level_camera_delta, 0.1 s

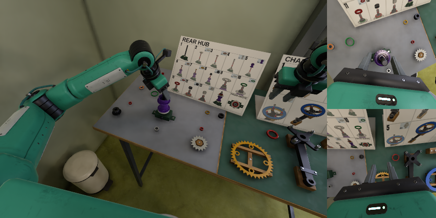R 403 341 376, 11 94 31, 95 -1 -30, 33. L 0 412 480, 33 92 21, 54 0 -84, 59. Base. Camera 559, 0 73 68, 100 0 0

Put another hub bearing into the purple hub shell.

R500500500 L507485542500480500500 B500500500
